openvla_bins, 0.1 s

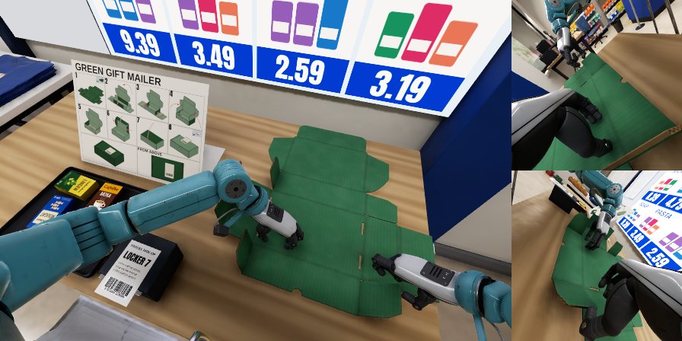R 280 236 515, -7 57 82, -65 -65 39, 26, tips 16 18 106, 16 75 107, 6 44 74. L 52 173 610, 0 64 77, -97 -17 14, 41, tips 14 -18 124, 21 -74 125, 4 -75 125. Base. Head 19 50. Camera 595, 0 -64 -77

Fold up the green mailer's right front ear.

122 123 125 128 128 128 60 128 128 128 128 128 128 128 128 128 128 128 128 128 128 128 105 128 128 128 128 128 128 128 128 128 128 128 128 128 128
